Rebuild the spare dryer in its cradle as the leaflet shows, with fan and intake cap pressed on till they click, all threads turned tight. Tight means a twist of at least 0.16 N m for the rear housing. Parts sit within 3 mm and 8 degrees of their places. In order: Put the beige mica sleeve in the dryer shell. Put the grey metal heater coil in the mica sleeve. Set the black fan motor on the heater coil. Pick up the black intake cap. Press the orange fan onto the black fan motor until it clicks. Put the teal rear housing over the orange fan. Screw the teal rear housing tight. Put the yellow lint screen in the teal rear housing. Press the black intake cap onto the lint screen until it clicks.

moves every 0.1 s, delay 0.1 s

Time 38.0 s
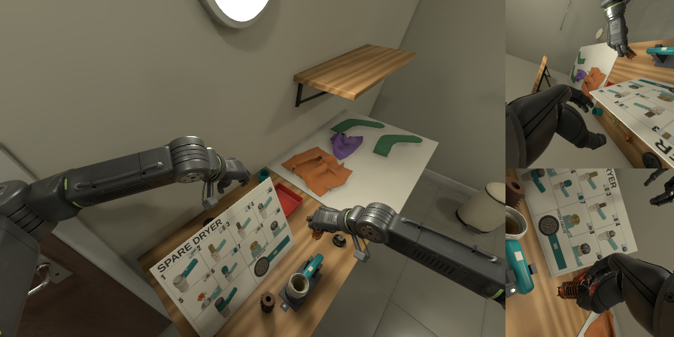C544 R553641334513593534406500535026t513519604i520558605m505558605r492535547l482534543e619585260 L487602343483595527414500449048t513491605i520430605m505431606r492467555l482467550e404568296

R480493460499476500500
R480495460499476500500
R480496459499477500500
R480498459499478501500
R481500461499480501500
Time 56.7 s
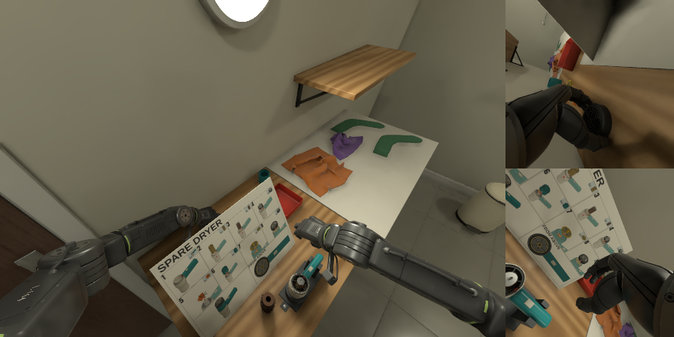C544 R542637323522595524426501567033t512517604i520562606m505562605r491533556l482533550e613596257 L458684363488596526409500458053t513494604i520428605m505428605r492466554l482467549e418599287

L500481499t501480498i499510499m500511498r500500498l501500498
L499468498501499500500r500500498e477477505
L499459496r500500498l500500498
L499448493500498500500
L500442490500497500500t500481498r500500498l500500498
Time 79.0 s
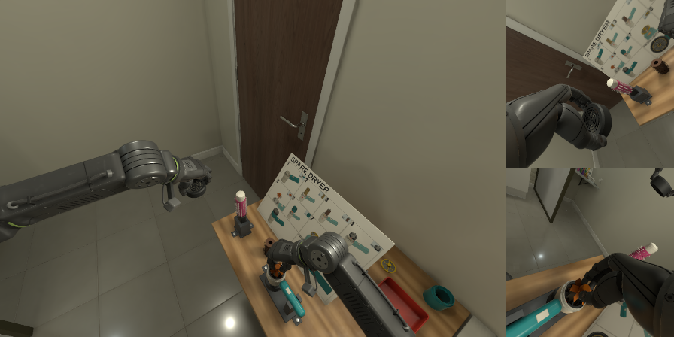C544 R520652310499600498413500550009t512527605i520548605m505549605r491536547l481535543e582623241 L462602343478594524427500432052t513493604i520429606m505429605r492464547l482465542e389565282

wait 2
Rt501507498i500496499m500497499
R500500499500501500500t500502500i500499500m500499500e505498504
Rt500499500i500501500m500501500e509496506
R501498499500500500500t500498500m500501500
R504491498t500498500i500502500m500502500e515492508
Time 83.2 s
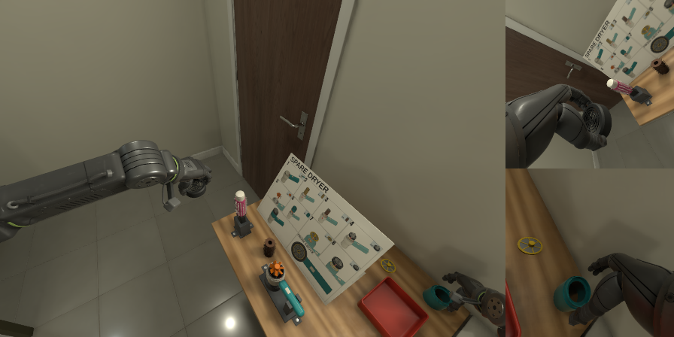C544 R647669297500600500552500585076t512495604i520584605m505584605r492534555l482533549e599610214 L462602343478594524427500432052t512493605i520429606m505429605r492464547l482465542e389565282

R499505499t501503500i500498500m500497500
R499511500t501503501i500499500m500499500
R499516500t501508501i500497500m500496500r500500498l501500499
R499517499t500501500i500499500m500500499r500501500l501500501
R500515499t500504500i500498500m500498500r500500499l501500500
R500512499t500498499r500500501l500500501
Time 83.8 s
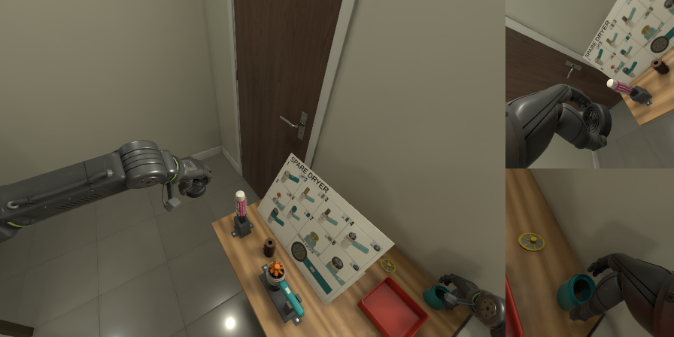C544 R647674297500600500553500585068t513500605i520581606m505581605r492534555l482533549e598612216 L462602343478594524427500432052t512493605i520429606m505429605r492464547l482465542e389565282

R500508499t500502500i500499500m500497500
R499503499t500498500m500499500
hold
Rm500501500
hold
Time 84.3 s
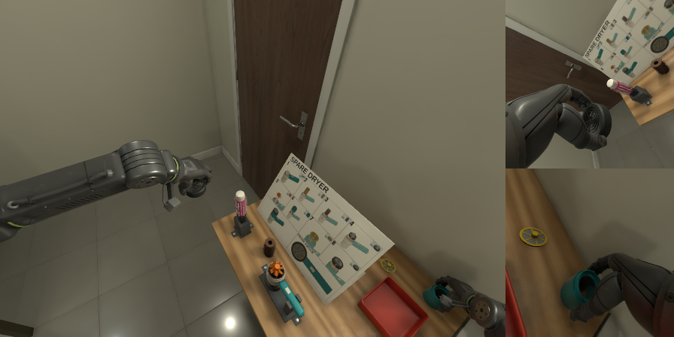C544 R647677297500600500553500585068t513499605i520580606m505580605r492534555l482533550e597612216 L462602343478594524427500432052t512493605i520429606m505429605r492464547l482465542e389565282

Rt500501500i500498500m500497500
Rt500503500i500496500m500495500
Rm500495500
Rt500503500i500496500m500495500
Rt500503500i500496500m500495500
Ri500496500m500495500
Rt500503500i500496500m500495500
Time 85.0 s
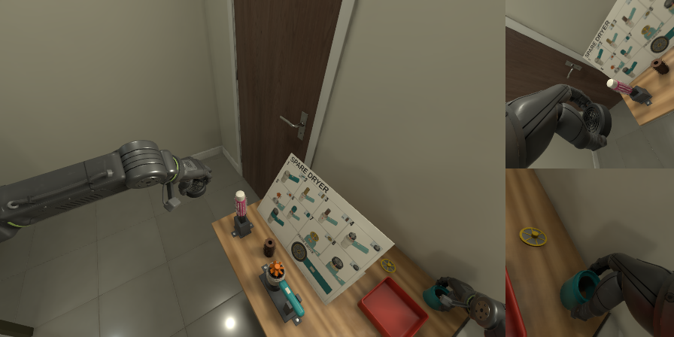C544 R647677297500600500553500585057t513503605i520574606m505572605r492534555l482533550e597612216 L462602343478594524427500432052t512493605i520429606m505429605r492464547l482465542e389565282

Rt500498500i500496500m501500500
Ri500496500m500501500
Ri500501500m500499500
Rt500510500i500498500m500495499r500500499l500500499
Rt501520499i500493499m500490498r500500497l500500498
R499498499t501526498i499488499m500488498
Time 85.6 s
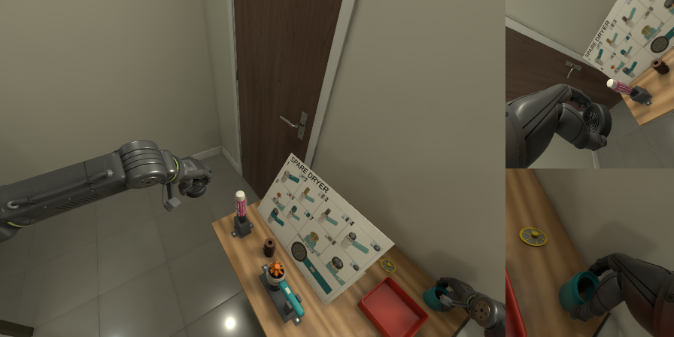C544 R647677297500600500553500585054t513503605i520571606m506570605r492534555l482533550e597612216 L462602343478594524427500432052t512493605i520429606m505429605r492464547l482465542e389565282

R498492501500499500500t501523498l501500498
R495483504500498500500t501524497i499487499m499486497r500500498l501501498
R488474511500495500500r500500498
R480468517500492500500r500500498l500500498
R472463524500489500500m500488497r500500498l500500498
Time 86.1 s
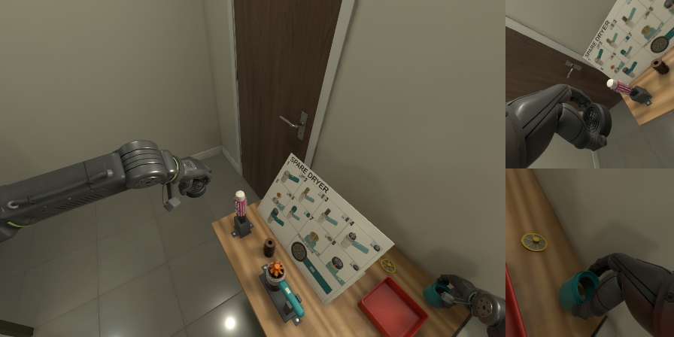C544 R644671300501600500549500587052t513505605i520569605m505569605r492534551l482534546e598611215 L462602343477594524427500432052t512493605i520429606m505429605r492464547l482465542e389565282

R467459528500487501500
R465457531500485501500r500500498l500500498
R464455531500484501500
R463455531500483501500
R463455530500482501500t500525497r500501499l500501499
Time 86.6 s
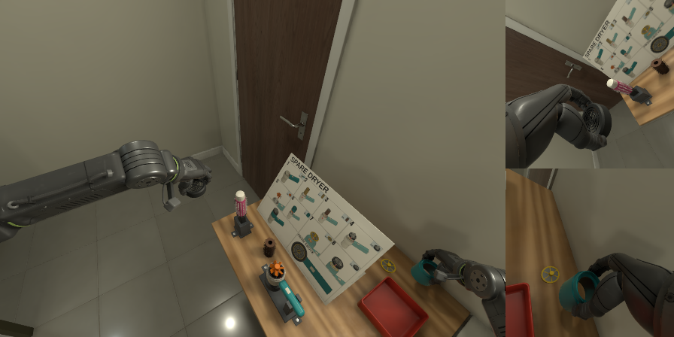C544 R630653312501600499531500595052t513505605i520569605m505568605r492534549l482534544e604608219 L462602343477594524427500432052t512493605i520429606m505429605r492464547l482465542e389565282

R462455530501481501500 Lt502480498m500509499
R463455530501481501500
R462455530501481501500
R462454530500480501500r500501499e522479534
R461454529500479500500e526470535
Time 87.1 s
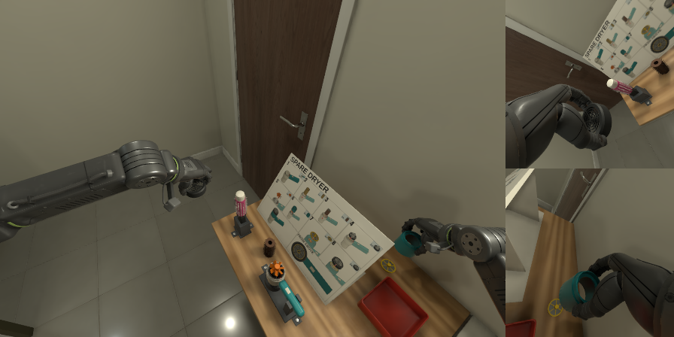C544 R616636324501600500506500600052t513505605i520569605m505569605r492535548l482535543e611603228 L462602343477594524427500432052t513493605i520428606m505428605r492464547l482465542e389565282

R461454528500479500500e529460537
R461455526500479501500e524461538
R460455526501478501500e519461541
R459455525501478502500e513463542
R458455523501477501500e507467544
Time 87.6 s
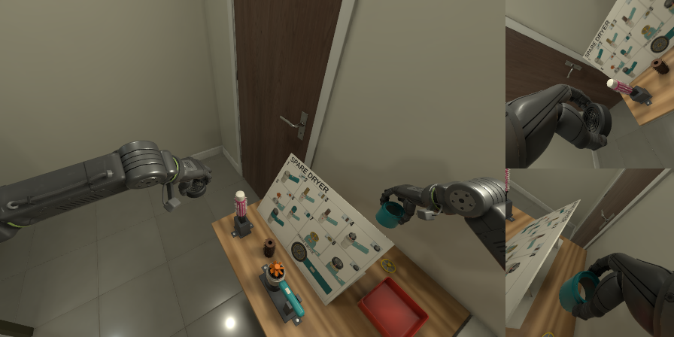C544 R597615338501600500472501596052t512505605i520569605m505569605r492535547l482535543e622585247 L462602343477594524427500432052t513493605i520428606m505428605r492464547l482465542e389565282

R457455521500478501500e500473545
R455456519500477501500e495478546
R452457517501477501500e491480545
R450460513501477502500e489479543
R446465507501477501500e488479539
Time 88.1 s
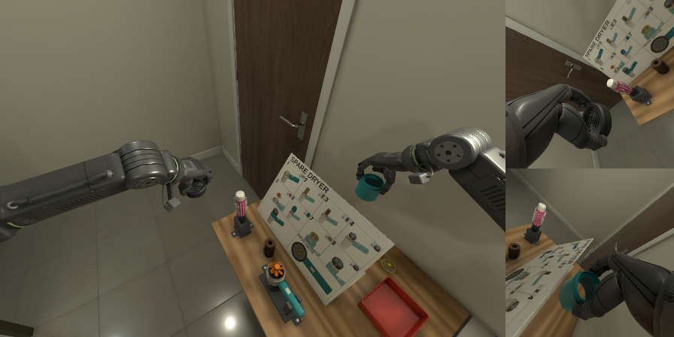C544 R578597347501600500441501581052t512505605i520569605m505569605r492535547l482535543e620575266 L462602343477594524427500432052t513493605i520428606m505428605r492464547l482465542e389565281

R443471499500477501500e488480534
R441482489500477501500e490480527
R441494480500477501500e493480520
R445508471500477501500e496485512
R450518465500477501500e496495508
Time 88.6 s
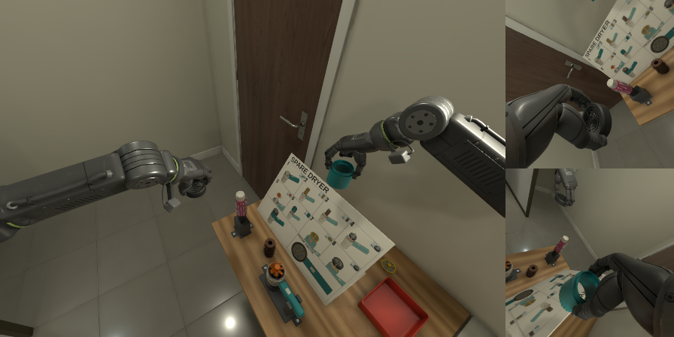C544 R556589345501600500419501559052t512505605i520569605m505569605r492535547l482535543e617568276 L462602343477594524427500432052t513493605i520428606m505428605r492464547l482465542e389565281

R456527462500478501500
R460533461500478501500 Lt500480498i499509499m500510499
R463538461500478501500
R466541462499478501500
R469544464499479501500t502525497r499501500
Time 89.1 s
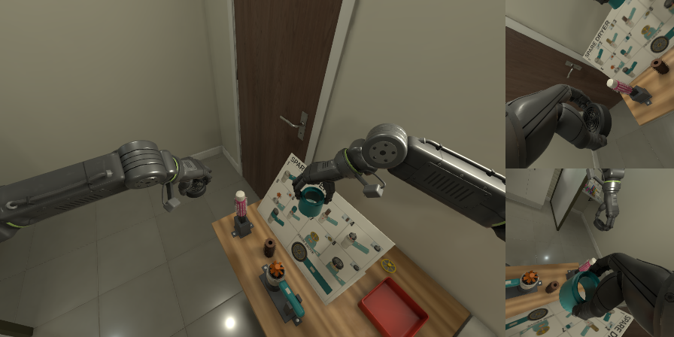C544 R535602328501600501403501526052t512505605i520569605m505569605r492535547l482535543e614571279 L462602343478594524427500432052t512493605i520428605m505428606r492464547l482465542e389565281

R471546465499480501500
R474548467500481501500
R477549470500482501500
R481547476500484501500
R485544481500486500500
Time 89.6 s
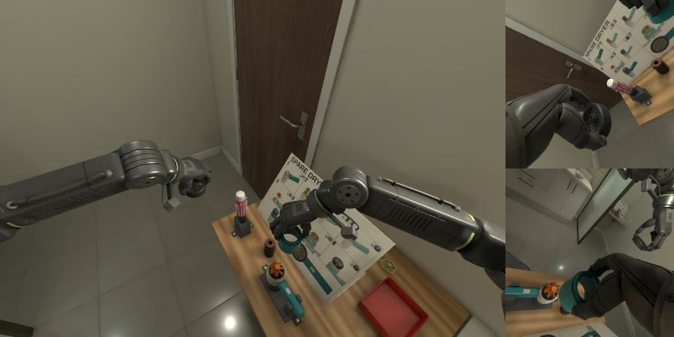C544 R523623314500600500400500497052t513505605i520569605m505569605r491536547l482535543e609582279 L462602343478594524427500432052t512493605i520428605m505428606r492464547l482465542e389565281

R489538487500489500500
R493531491500492500500
R497524494500495500500
R499517497501497500500
R500509498
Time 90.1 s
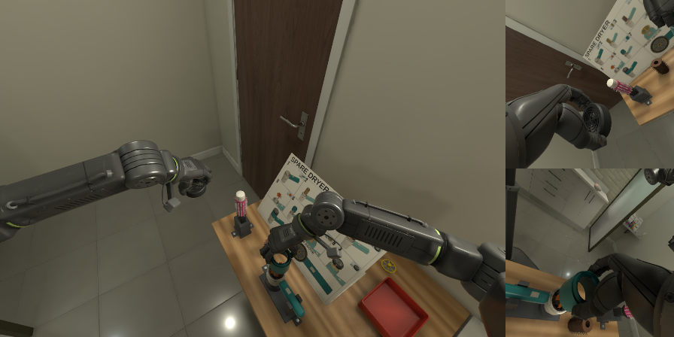C544 R520637310500600499401500483052t513505605i520569605m505569605r491536547l482535543e606588279 L462602343478594524427500432052t512493605i520428605m505428606r492464547l482465542e389565281

hold
hold
hold
R499501500
R498504500
R498509500
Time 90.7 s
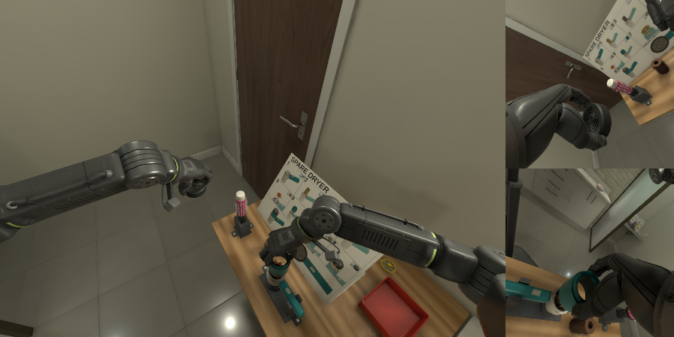C544 R519640310500600500402500482052t513505605i520569605m505569605r491536547l482535543e605589279 L462602343478594524427500432052t512493605i520428605m505428606r492464547l482465542e389565281

R499513499
R500516499
R500517499
R500517499
R500517499
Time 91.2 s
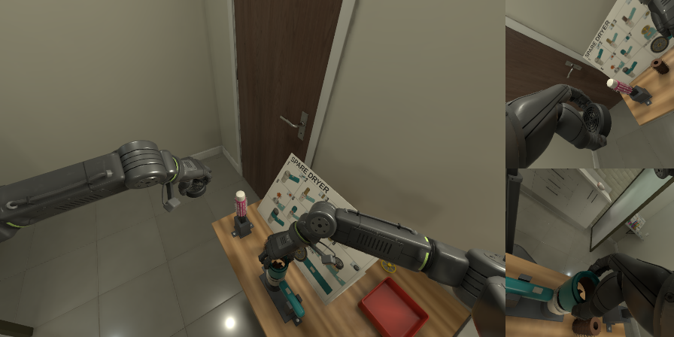C544 R519646310500600500402500482052t513505605i520569605m505569605r491536547l482535543e604592278 L462602343478594524427500432052t512493605i520428605m505428606r492464547l482465542e389565281

R500515498
R500512499500501500500
R501507499500505500500
R501503499500513500500
R501501499500530500500
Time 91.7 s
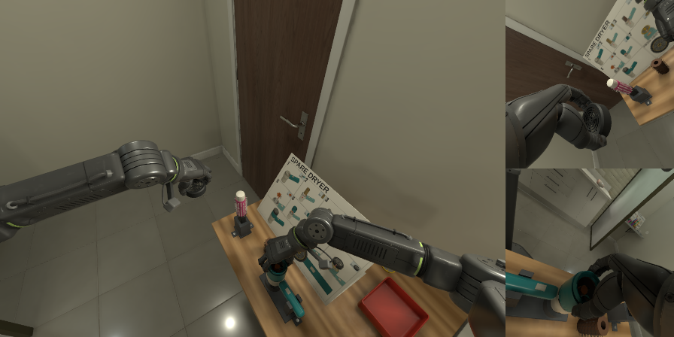C544 R519652310500600500401500485052t513505605i520569605m505568605r491536547l482535543e602594277 L462602343478594524427500432052t512493605i520428605m505428606r492464547l482465542e389565281

R501501499500546500500
R501501499500556500500
R501501499500560500500 Lt502480498m500510498
R501501499501561500500e487537460
R501501500501562500500
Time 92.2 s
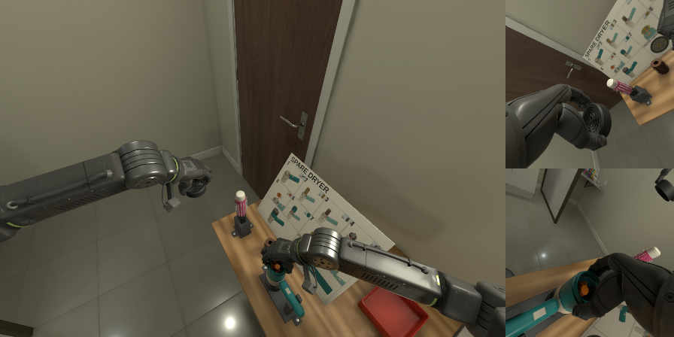C544 R519652310500600499415501553052t512505605i520569605m505569605r491536547l482535543e606599268 L462602343478594524427500432052t513493605i520428605m505428606r492464547l482465542e389565282

R502501500501562500500
R502501499501559500500
R502500499501543500500
hold
hold
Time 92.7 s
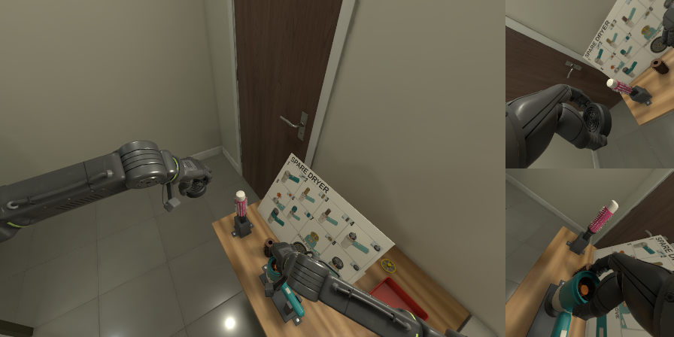C544 R520652311499600500480500598052t512505605i520569605m505569605r491536547l482535543e592616253 L462602343478594524427500432052t513493605i520429605m505428606r492464547l482465542e389565282

hold
hold
R500501497500499499500t502519499i498491499m500491499
R499501496500498499500t500506500i499497500m500497500
R499501496500496499500t500499500i500501500m500501500
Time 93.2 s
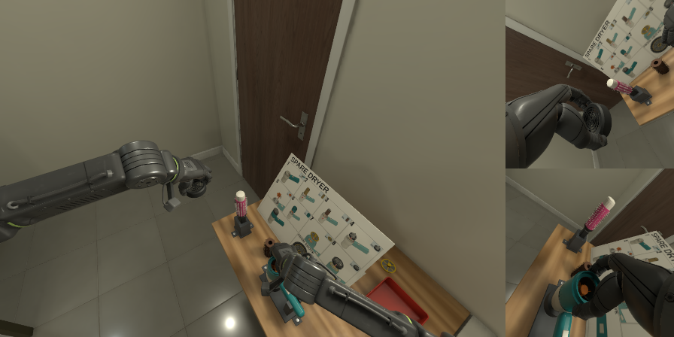C544 R520652310500600500481500598052t512504605i519570605m505569605r491536547l482535543e591617252 L462602343478594524427500432052t513493605i520429605m505428606r492464547l482465542e389565282

R500501497500491500500t500498500i501501500
R500501498500474500500t500498500i501501500m500501500
R500500498500455500500t500497500i500501500m500502500e535468523
R501499499500443500500t500496500i500505500m500506500r500499501l500500501
R502499499499438501500t500498500i500507500m500508500r500500503l500499503
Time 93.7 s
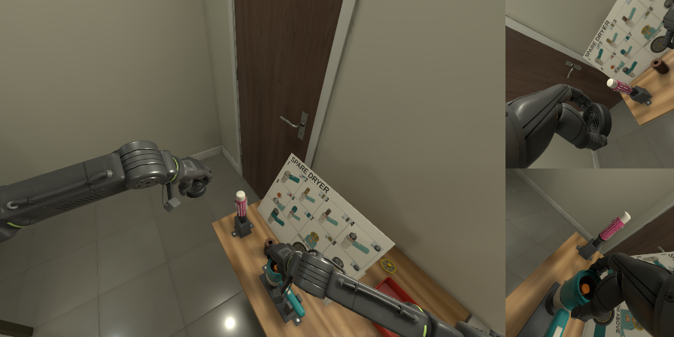C544 R519653310502600500440501580060t512500605i520573605m505573605r491536547l482535543e601608258 L462602343478594524427500432052t513493605i520429605m505428606r492464547l482465542e389565282

R502498500499438501500m500506500r500498505 Lt500480498
R502498500499438501500t500501500i500502500m500502500r500499503l501499504
R501498501499438501500r501498503l500500503
R501497501499437502500r500499503
R500497501499437502500
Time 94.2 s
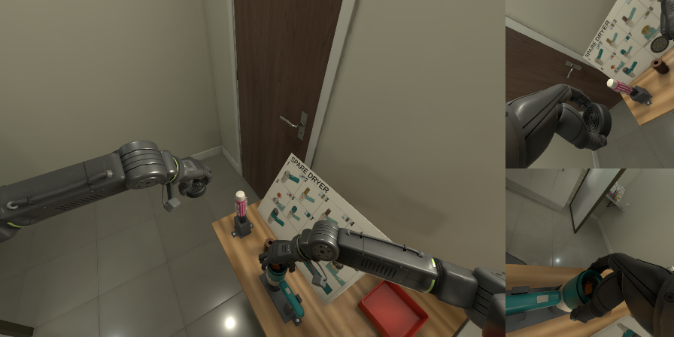C544 R520653310502600500400502499066t512500605i520578605m505578605r492534553l481534548e605593276 L462602343478594524427500432052t513493605i520429605m505428606r492464547l482465542e389565281

R499497500499436502500r500500502l500500501
R498497499499436501500e463491541
R498497499499440501500r500500501e462480545
R499498499499458500500l501499501
R501498500499478500500e484486520
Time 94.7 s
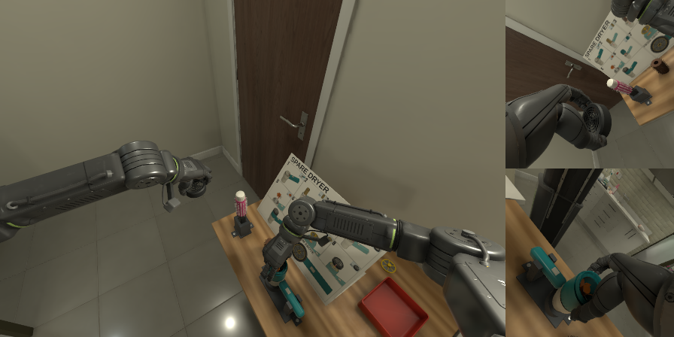C544 R519653310500600501433500426066t512500605i520578605m505578605r492533555l481534549e594590289 L462602343477594524427500432052t513493605i520429605m505428606r492464547l482465542e389565281

hold
hold
hold
hold
hold
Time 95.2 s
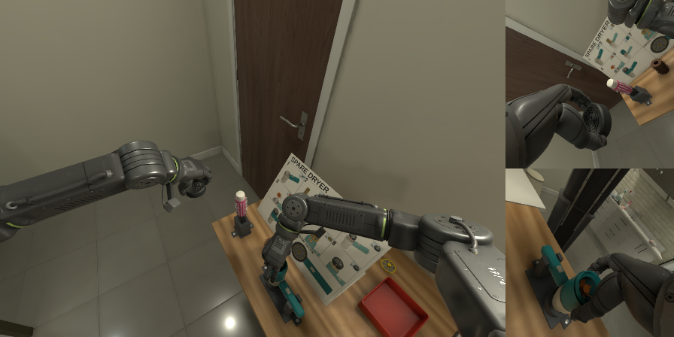C544 R520652310500600500442500418066t512500605i520578605m505578605r492533555l482533550e590586294 L462602343478594524427500432052t513493605i520429605m505428606r492464547l482465542e389565281

R500500499500501500500t500504500i500496500m500495500
R500500499500502500500e500496502
R500499499500503500500t500504500i500496500m500495500
R500499499501504500500t500504500i500496500m500495500
R500499499501506500500t500504500i500496500m500495500
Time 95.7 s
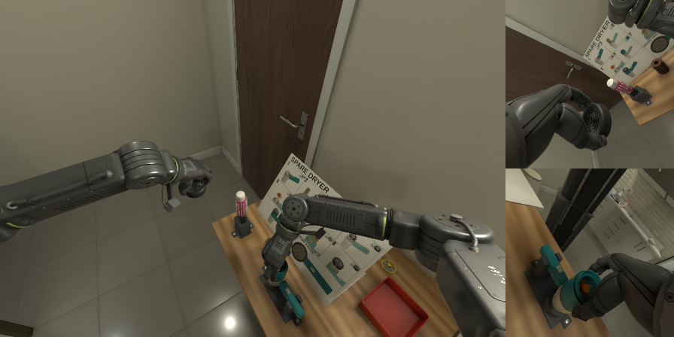C544 R519652310500600500440500420056t512504605i520574605m505573605r492533555l482533550e591585294 L462602343478594524427500432052t513493605i520429605m505428606r492464547l482465542e389565281

R501499499500511500500t500501500i500496500m500495500
R501500499500527500500i500500499m501500500
R501500499500544500500t501509500i500497500m500497500r500501499
R501500498501556500500t502519499i499494500m500493499r500500498l500500498e534498474
R501499498501561500500t503523498i499490500m499489498r500500497
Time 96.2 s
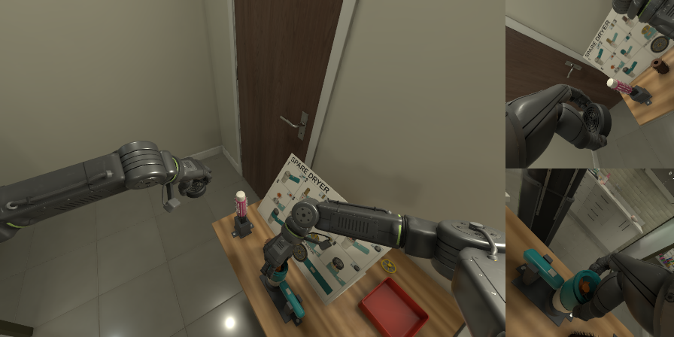C544 R520653310502600500411501455053t512506605i520572605m505571605r492534555l482533549e599585287 L462602343478594524427500432052t513493605i520429605m505428606r492464547l482465542e389565281

R501499498500562501500l501500498
R500499498500562502500t503522497i499488499m500487497r500500498l501501498
R499500497501562502500r500500498
R499499497501562501500r500500498l500500498
R499499498501562501500m500488498r500500498l500500498
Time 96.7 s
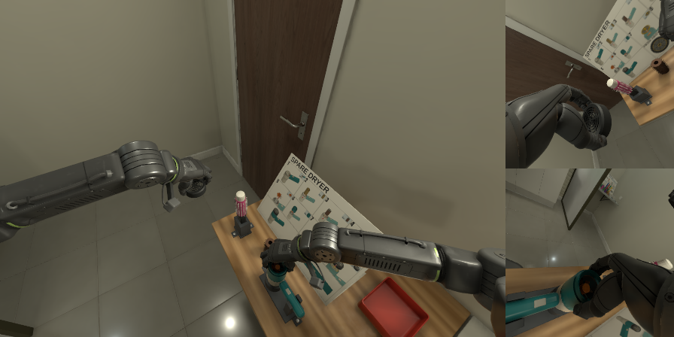C544 R519653310501600499410502544052t511507604i520572605m505571605r492533551l482534546e608591274 L462602343478594524427500432052t513493605i520429605m505428606r492464547l482465542e389565281

R500499499502563501500
R500499499502563500500r500500498l500500498
R501499499502560500500
R500499499501543500500
hold
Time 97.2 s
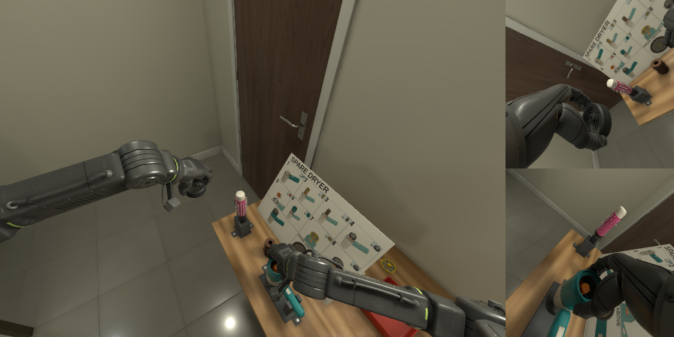C544 R520653310499600499475501597052t512507605i520571605m505571605r492533549l482533544e598609263 L462602343478594524427500432052t513493605i520429605m505428606r492464547l482465542e389565282

R500499499501508499500t503522497r500501499l500501499
hold
hold
R500499499500499500500t502517499i499491500m500491499
R500499499500497500500t500506500i500497500m500497500
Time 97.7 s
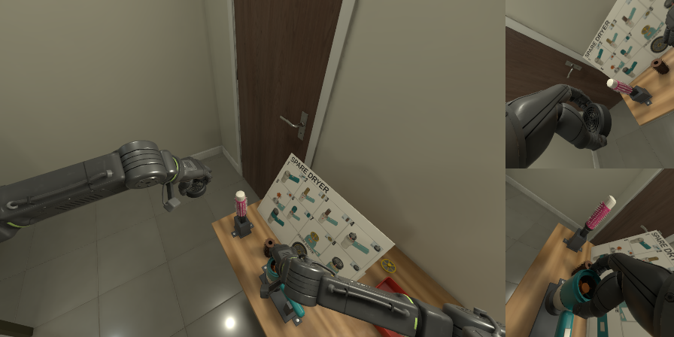C544 R520653310500600500482500598052t513507605i520571605m505571605r492534548l482534543e596610262 L462602343478594524427500432052t513493605i520429605m505428606r492464547l482465542e389565281

R500499500500495500500t500499500i500501500m500501500
R500499499500491500500i500501500m500501500e508491506
R500500499500474500500t500499500i500502500m500502500
R501500499500456500500t499498500i500502500m500503500
R501500499500443500500t499495500i500505500m500506500r500500501l500500501
